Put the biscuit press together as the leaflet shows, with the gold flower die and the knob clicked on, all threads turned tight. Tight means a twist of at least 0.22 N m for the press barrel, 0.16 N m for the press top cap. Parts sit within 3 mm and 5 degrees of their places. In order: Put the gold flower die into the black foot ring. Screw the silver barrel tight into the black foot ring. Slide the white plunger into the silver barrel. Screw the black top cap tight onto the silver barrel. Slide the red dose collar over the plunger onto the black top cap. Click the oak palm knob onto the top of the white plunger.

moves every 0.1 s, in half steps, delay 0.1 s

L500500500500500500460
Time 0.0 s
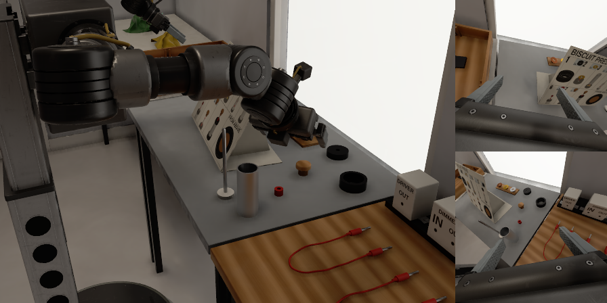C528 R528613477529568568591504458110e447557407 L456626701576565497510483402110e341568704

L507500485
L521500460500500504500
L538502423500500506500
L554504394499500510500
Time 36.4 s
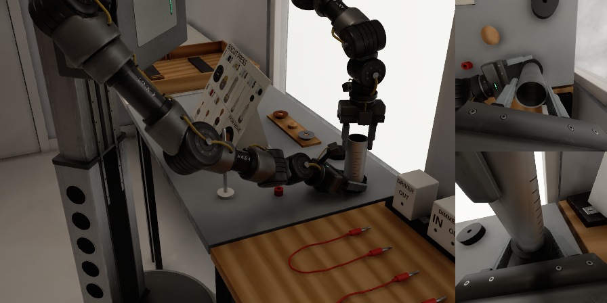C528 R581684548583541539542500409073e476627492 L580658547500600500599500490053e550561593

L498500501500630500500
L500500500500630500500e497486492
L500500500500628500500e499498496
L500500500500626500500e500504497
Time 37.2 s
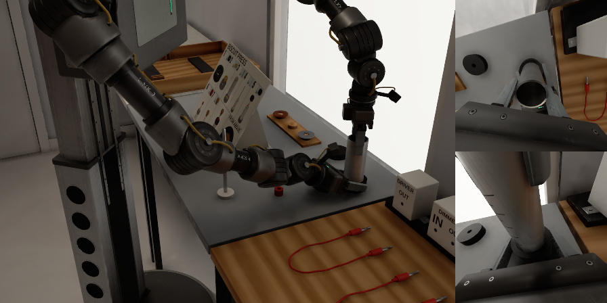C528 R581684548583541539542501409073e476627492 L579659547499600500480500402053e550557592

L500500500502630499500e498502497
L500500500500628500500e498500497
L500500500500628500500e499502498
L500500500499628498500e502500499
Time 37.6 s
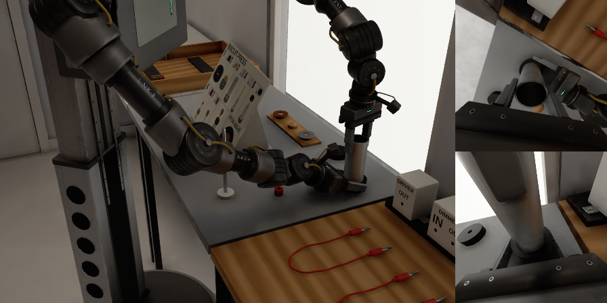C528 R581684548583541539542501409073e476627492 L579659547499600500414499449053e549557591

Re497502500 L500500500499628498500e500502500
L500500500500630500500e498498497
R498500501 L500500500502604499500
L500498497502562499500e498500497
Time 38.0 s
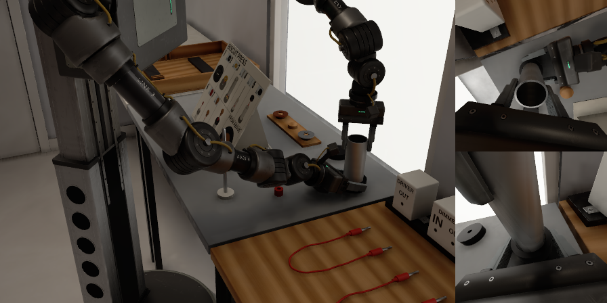C528 R581684548583541539542501409073e475627492 L579659548499600500404499529053e549557592

Re500498500
hold
hold
hold
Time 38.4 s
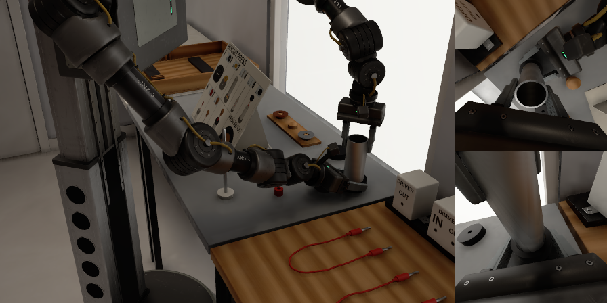C528 R581684548583540539542501409073e475627492 L580659547500600500410499545053e549557591

L500500500499500498514
hold
hold
hold
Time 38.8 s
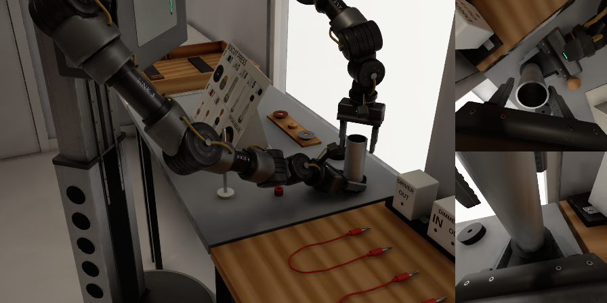C528 R581684548583541539542500409073e475627492 L580659547500600500411500545067e550557592

L498498501502492499500
L497498500500452500500
L499500498500408500500
L500502500500380500500
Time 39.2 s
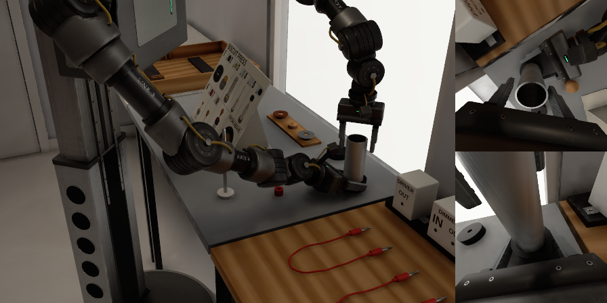C528 R581684548583541539542500409073e475627492 L579659547500600500404500528067e550558592

L500502503501372502500
L500500503500372500500
L498500501500370500500
L499498498500372500500
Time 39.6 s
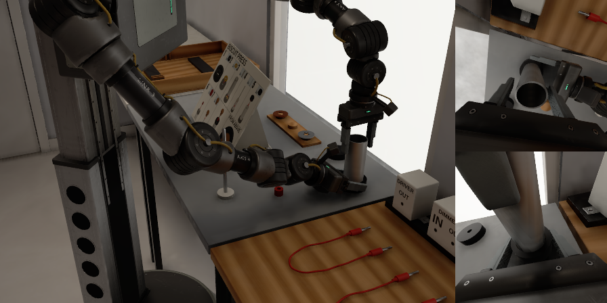C528 R581684548583541539542500409073e475627492 L580659547500600500414500449067e550563594

L500498500500372500500e500516503
L500500500500372500500e500506500
L500500500500372500500e502500499
L499498498500372500500e500500500
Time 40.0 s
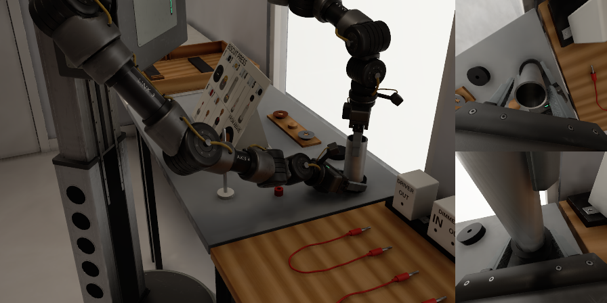C528 R581684548583541539542500409073e475627492 L580659547500600500480500402067e549567595

L498500501500372500500e501502502
L498498501500370500500e503502500
L498500501500370500500e502502499
L499500498500372500500e500500497
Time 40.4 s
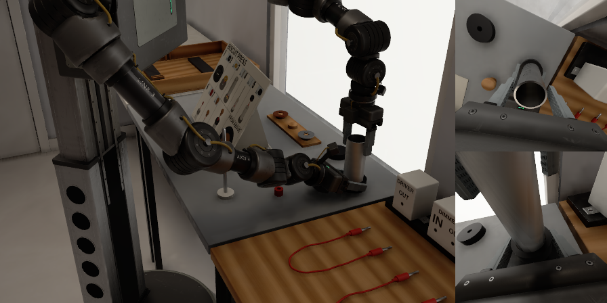C528 R581684548583541539542500409073e475627492 L580659547500600500550500414067e550567595

L500500500500372500500e500498497
L500500500500372500500e500500497
L500498500500370500500e500500497
L498498501500370500500e502500499
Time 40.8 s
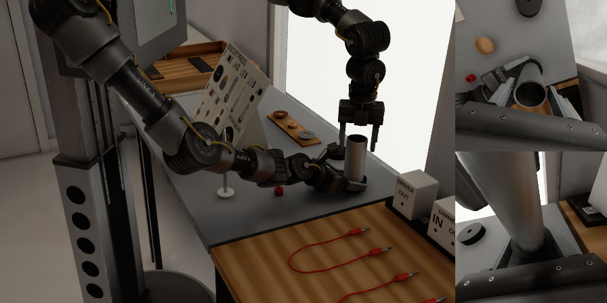C528 R581684548583541539542500409073e475627492 L580659547500600500599500489067e549567595

L498498501500380500500
L498498501500416500500
hold
hold
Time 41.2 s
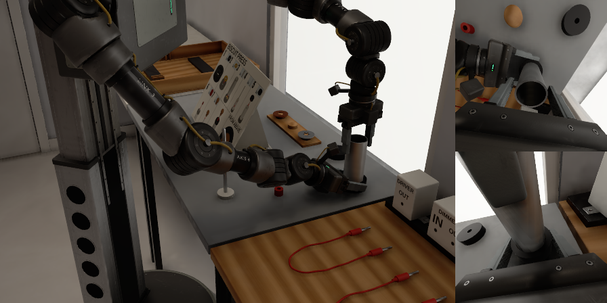C528 R581684548583541539542500409073e475627492 L580659547501600500585500553067e549568595

hold
L499500498500500500460
L499500498500500500460
L500500500500500500460
L500500500500500500460
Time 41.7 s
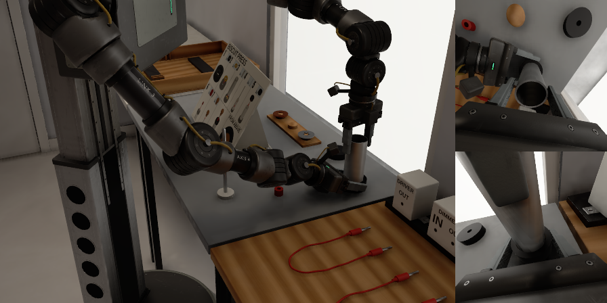C528 R581684548583541539542500409073e475627492 L580659547500600500584500554058e549568595

L500500500500500500490
L500500500500500500490
L498500501500508500490
L498500501500544500500
L498500501500586500500e503478498
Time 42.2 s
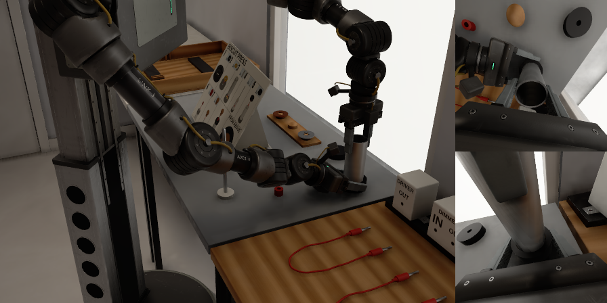C528 R581684548583541539542500409073e475627492 L580659547500600500584500554053e549568595

L500500500500616500500
L500500500500622500500
L500500500500622500500
L500500500500622500500
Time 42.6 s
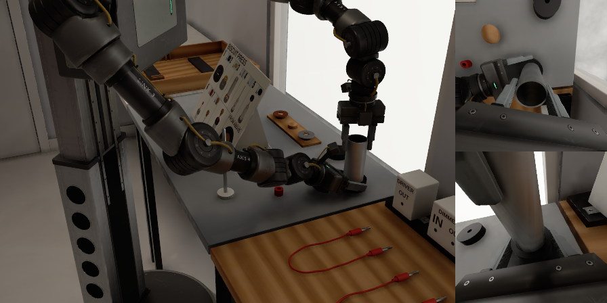C528 R581684548583541539542500409073e476627492 L579659547500600500600500503053e550564594

L500500500500622500500e499470486
L500500500502622499500
L500500500502624499500
L500500500502622499500e497492492
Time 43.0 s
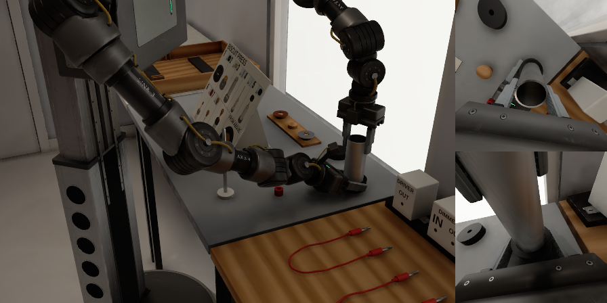C528 R581684548583541539542501409073e476627492 L579659547499600499565500424053e550559592

L501500502500622500500e499502498
L501500502500622500500e498506501
L501500502500622500500
L500500500500624497500e500498497
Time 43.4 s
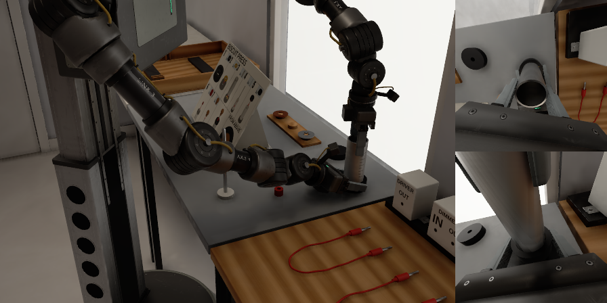C528 R581684548582541539542501409073e476627492 L579659547499600500491500400053e550558592

L500500500500622497500e502502499
L500500500502622499500e499508498
L502500499500622500500
L502500499500622500500e498500494
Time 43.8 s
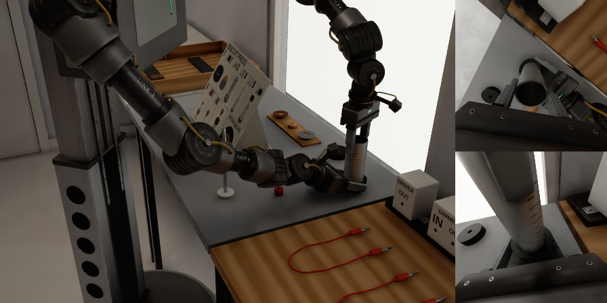C528 R581684548583540539542501409073e475627492 L579659547499600500430500429053e550558592

L500500500499610498500
L499500498500594497500e502502499
L500500500500570497500
R498500501 L500500500500548500500e500508500
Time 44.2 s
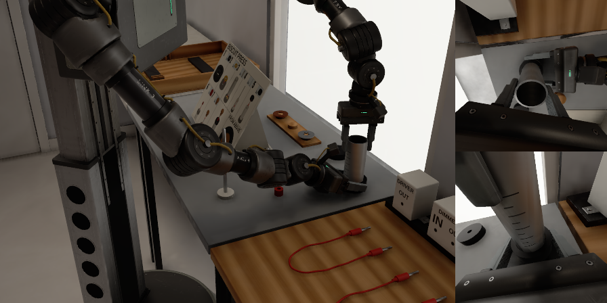C528 R581684548583540539542501409073e475628492 L579659547500600500400500503053e550557591

L500500500500526500500
hold
hold
hold
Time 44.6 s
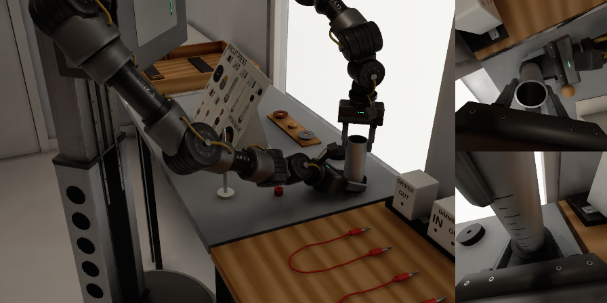C528 R581684548583541538541501409073e475627492 L579659547500600500403500523053e549558591

L499500498500502500521
L500498500
hold
L500498500
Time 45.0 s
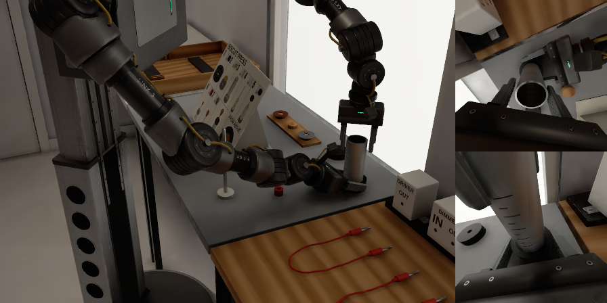C528 R581684548583541539542500409073e475627492 L579659547500600500403500524068e549558591

hold
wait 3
L500484500
L500462500
L499444498499500498500
